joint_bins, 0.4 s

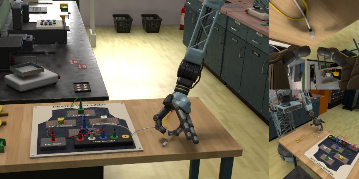R joints 8 42 8 121 110 21 125, 714 91 916, 41 39 -83, -58 81 9, 15, tips 0 -20 158, 30 123 159, 0 18 160, -30 125 157. Torso joints 591. Base. Camera 1180 1562 1701, -20 -91 -36, -98 20 4

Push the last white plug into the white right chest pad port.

136 134 133 123 99 130 135 24 128 128 128 128 128 128 128 128 128 128 128 128 128 128 128 128
